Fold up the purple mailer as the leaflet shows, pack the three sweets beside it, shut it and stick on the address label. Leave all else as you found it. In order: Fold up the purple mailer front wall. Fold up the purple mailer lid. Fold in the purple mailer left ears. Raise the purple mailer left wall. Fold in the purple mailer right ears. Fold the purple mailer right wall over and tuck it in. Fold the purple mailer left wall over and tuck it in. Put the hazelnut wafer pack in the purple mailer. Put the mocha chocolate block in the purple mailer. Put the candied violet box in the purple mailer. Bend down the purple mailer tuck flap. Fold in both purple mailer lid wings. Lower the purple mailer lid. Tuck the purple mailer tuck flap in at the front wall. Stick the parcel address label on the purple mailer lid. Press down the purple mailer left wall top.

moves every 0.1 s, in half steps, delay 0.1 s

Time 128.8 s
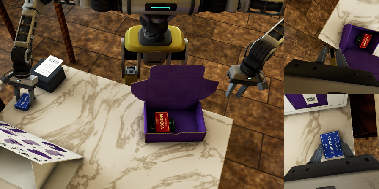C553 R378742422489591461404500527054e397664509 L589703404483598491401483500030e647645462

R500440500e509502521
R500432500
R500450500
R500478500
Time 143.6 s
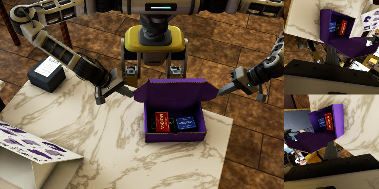C553 R495704405568573509427568490000e402650443 L578704408433574504426433505000e649652468

R513506489501498494500 L486508488501500507500
R522510475502498488500 L478510477501500514500
R532514474504500484500 L468514474502500517500
R539514478505500482500 L460516477504500518500
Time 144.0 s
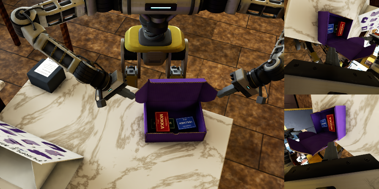C553 R497705402571570510431572490000e403651441 L576704405429570504430429505000e648653465

R545510483503500481500 L454512480503500520500
R550510488502500479500 L452510484500500521500
R551508498502500479500 L448508491500500521500
R552506505501500480500 L446506499502500522500
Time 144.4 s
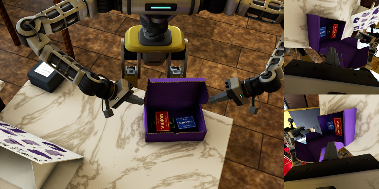C553 R506707398580558511442581492000e407657435 L567707400419559505441419504000e646656458

R550504513503500481500 L450504510501500519500
R548502521503500481500 L452502518501500519500
R543500530501500485500 L455500526501500516500
R531498528500500491500 L468500526500500509500
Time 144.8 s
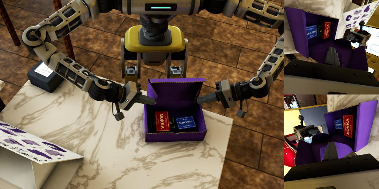C553 R516707400587547512453588494000e411664433 L557707401412548506452412503000e644660454

R486498497499500506500 L514498499499500493500
R437500469498500521500 L564498473498500478500
R409494475496500529500e473444522 L590494480498500470500
R406488498494498533510 L594490502497502467510
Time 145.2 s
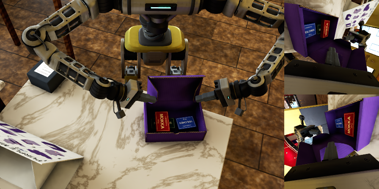C553 R517707401588547512454588494000e410662434 L556707403412547506453412503000e645659456

R422488511490492531508 L577490516492508468508
R442494515488486527510 L556492518487514473507
R459496512484482526500 L540494514486518475500
R471496512482478522510 L529496513485522476519
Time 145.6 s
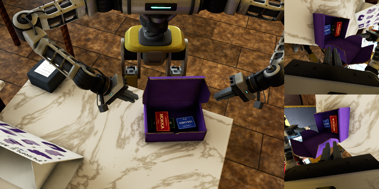C553 R499705401574566512435575486011e404652440 L574705403426567506434425509006e648654463

R478496511482476522500 L522496514484522478500
R481496510482478522509 L517496511482522479529
R489496512483478520500 L510496512482522479500
R497494514483478520510 L501494514484522478528
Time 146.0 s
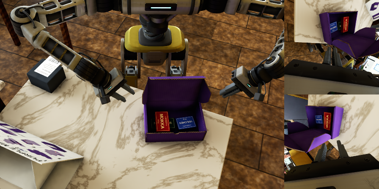C553 R492704403560579512428560466035e404648440 L580704407440579508425440528006e648652465

R509492516483478520500 L490492515484522478500
R520492517483478520511 L478492516484522478510
R527492517483478520500 L471492516484522478500e492486477
R530492516483478520510 L469492515483522480511e490484472
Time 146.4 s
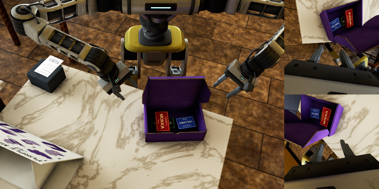C553 R493702407543590509427540444056e407644436 L579702410457590506423461550055e648651463

R529492518483480520500e541462465 L470492514485522481500e492486468
R527492517484482517500 L473492513487518482500
R518494509492488511500 L481494510490512488500
R507498504497494505500 L491498504496506495500
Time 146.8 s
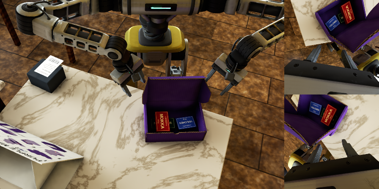C553 R499701410529596503432523430066e416636429 L573701413470596501427477564066e645648456

L497500501
R502500501
hold
hold
R520500504498500499500 L479500505
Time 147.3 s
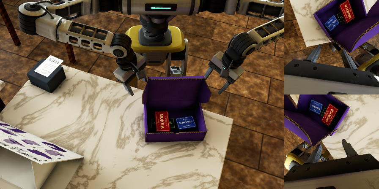C553 R501700411526597501434518427066e417635427 L571700414474597499429482568066e645647455

R541500508 L461500509498500499500
R549500510 L455500508
R545500508 L456500506497498501500
R542500502498500499500 L459500501
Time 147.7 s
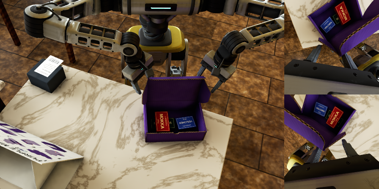C553 R509700413526597500435518427066e423634423 L563700415475597498429483568066e642646449

R538500493500498500500 L464502490502500501500
R524504476509498500500 L479504475509500500500
R509508462518500500500 L494508460518500500500
R503512456521500500500 L499512454521500502500
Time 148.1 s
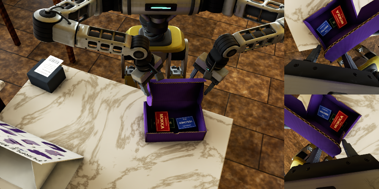C553 R516701410525597505435521427066e431635418 L557701412475597502428480567066e637646441

R503516456522500501500 L501516455522500501500e476500469
R503520456522500501500 L502520458522500501500
R502522458522500501500 L502524458522500501500
R501530460516500499500e525520486 L501530460515500501500
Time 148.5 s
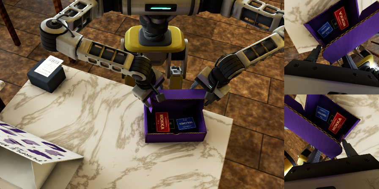C553 R516705400525594522435533432066e435641415 L558705402474595519429467562066e631647434

R500534462509500500506e522520489 L502534462509500500505
R495536466 L506536467
R494536469502500501510 L511536467500500500511
R488534471 L515534472
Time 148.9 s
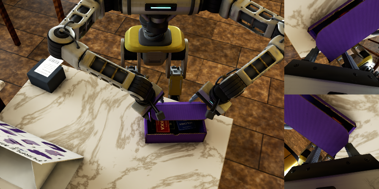C553 R516712392525593528435538434082e440646412 L559712394473593526429463560082e626650429

R485532474 L518532475
R484536478497502501500 L517536480
R486542479497502501504 L515542481498498499503
R488544480 L514544482
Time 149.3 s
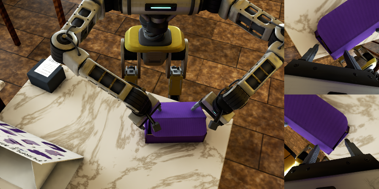C553 R513719387525593528434537434087e441651412 L562719389473593526429463560086e625654427

R490534485 L515534485
R486490504 L513490505501500498500
R486444526500500500493 L513444527501500498494
R483428545 L513428548
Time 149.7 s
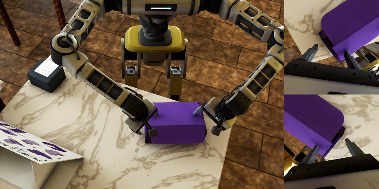C553 R510721386525593528434537434087e441654412 L565721388473593526429463559086e625656427

R478438559500500500496 L516438559500500500489
R477446560 L517448561
R479454557e463466523 L516454559
R487472538 L511470540
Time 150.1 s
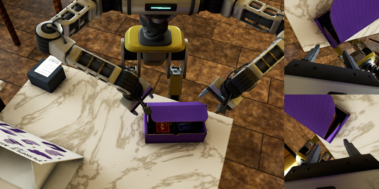C553 R505708398525593527434537434076e430646417 L568708401473593525429463560075e633650436

R493488517 L506486519
R497496505
hold
hold
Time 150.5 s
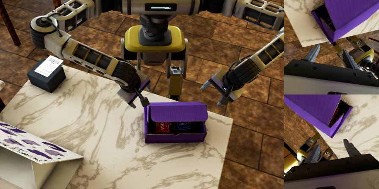C553 R504705402525593528434537434076e427642419 L569705405473593526429463559075e637649440

hold
R501490489483480507500 L494520524502476513479
R504480480466460513497 L491536547507450526460
R508474477460454515500 L492542557508438532462
R505474478461454513500 L490542553506438531469
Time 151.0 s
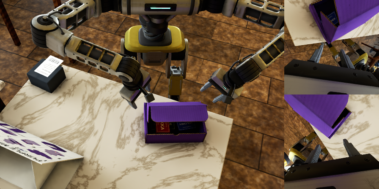C553 R504704401520596522441529425073e429639418 L568708408464591523424458550054e642652448

R504474475461454513500 L484542551507440529500
R509474475460454515500 L479546548507442529494
R519474476460456515500 L459556530506452523500
R533474477463458514497 L436562509504466518500
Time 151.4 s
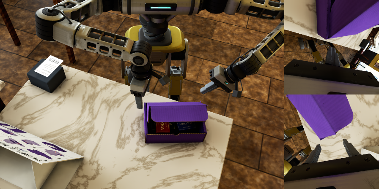C553 R506697395504600492475494403073e435632417 L565719421436577502424436505000e649656469

R557482478472466510500 L422562490502484510500e477530424
R580492486480476508500 L422554481
R592500492489486503500e590490480 L451532485
R594506498e593498483 L484510496
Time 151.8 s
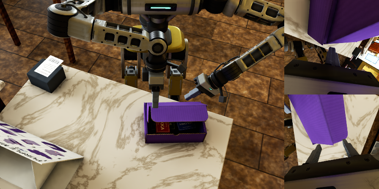C553 R518693391501596471502471404070e447627414 L549732421430571493429430492000e645662456

R590508500
R580508502 L501500498
R552506500
R524502501
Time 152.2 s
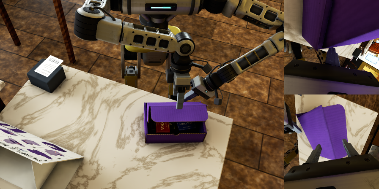C553 R536694391501595469504469405070e467628412 L547733420430571493429430492000e644663454

hold
R503500499
R501500498
hold
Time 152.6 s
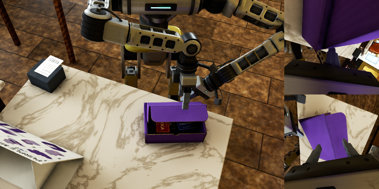C553 R541695391501595470504469405070e470628412 L547733420430571492429430493000e644663454

hold
hold
R498522492 L500500487
R498544483 L500500475
R500548479509500500500 L499500481
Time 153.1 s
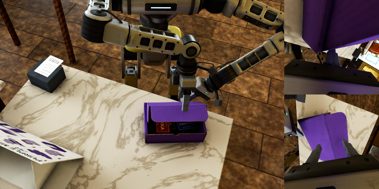C553 R541698390501595470504470405070e470629411 L547733418430571492429430493000e643663453

R501540480518500500500 L499500493
R500536487524500501500
R500536496529500502500
R501534507527500501500
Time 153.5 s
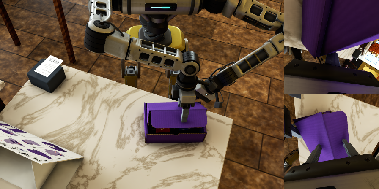C553 R541706386501598481504481402070e471637409 L547733417430571493429430493000e643663452

R501532516522500501500
R499530522515500501500
R499528522509500500500
R499528520507500499500
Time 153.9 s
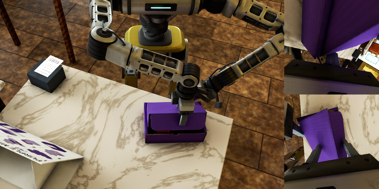C553 R541713389500600498504498400070e473644409 L547733417430571493429430493000e643663452

R499528515511500501500
R500530509520500501500
R500528500529500502500
R499524493533500502500
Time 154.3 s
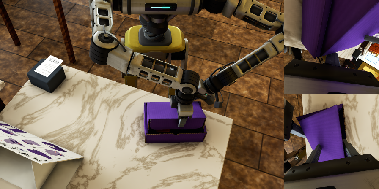C553 R541719390500600508504508400070e473648408 L547733417430571493429430493000e643663452

R500518487529500502504
R501514485511500501500
R502512483491500500508
R500510482476500499500
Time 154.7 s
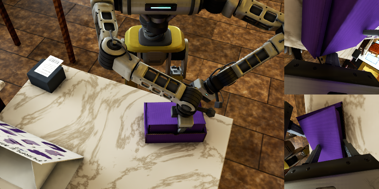C553 R541723387499597523504523403071e480655409 L547733417430571492429430493000e643663452

R499508484469500499510
R498508487464500499500
R499508488464500499503
R498508490466500500500
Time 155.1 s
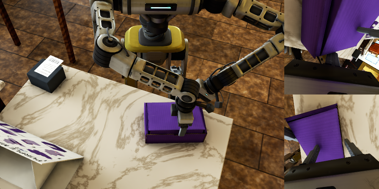C553 R541724385500600501504501400085e476652409 L547733417430571492429430493000e643663452

R499508493469500499500
R498504495480500499500
hold
hold
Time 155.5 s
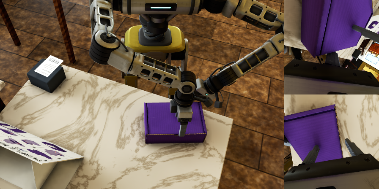C553 R541725384501599484504484401085e474648408 L547733417430571492429430493000e643663452

R518482505506504485497 L536484513500500496500
R541462513514508465500 L570464521500500491510
R564468525524512447495e457522495 L580450504499502481509
R573484525530516435488 L574446480498504470508
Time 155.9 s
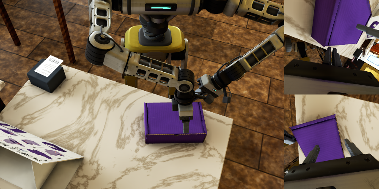C553 R545721385513599489499489401082e470648408 L555730419433573492427432493006e646660460

R569482512531522428500 L573444464497504462500
R560468498527526428494 L575444461497504460510
R548454482524530429500 L575440461498504461500
R531448467523534431494 L575440461498504461506
